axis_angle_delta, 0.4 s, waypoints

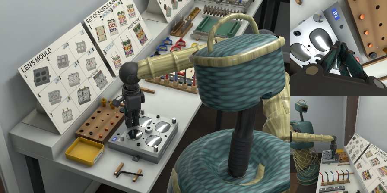R 732 -58 76, 0 0 -100, 99 -15 0, 3. Base. Camera -404 477 1115, 72 -37 -59, -47 -88 -1

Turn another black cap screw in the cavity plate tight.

position: 0.0 0.0 -0.1; rotation: 0.00 0.00 -1.00 47.7; gripper: 0.0
base: 0.0 0.0 0.0
